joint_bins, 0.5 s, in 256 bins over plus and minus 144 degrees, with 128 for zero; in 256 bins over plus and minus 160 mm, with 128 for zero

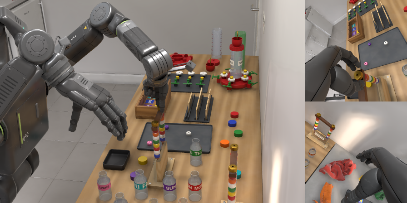R joints 134 58 -78 98 -87 103 -140, 437 -303 431, 0 0 -100, 100 0 0, 96, tips 15 -12 123, 21 106 124, 4 106 125, -13 107 122, -28 104 102. L joints 135 12 -128 80 120 -108 155, 489 166 246, 0 0 -100, 29 -96 0, 30, tips 14 -24 124, 23 -69 125, 6 -69 125, -10 -41 64, -22 -40 57. Torso joints 233. Base. Camera 745 -1081 914, -20 87 -46, 98 20 -5

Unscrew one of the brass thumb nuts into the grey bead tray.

128 128 128 128 128 128 128 255 128 128 128 128 128 128 128 128 128 128 128 128 128 128 128 132 142 133 151 105 147 92 77 128 128 128 128 128 128 128 128 128 128 129 129 129 128 129 129 128 128 128
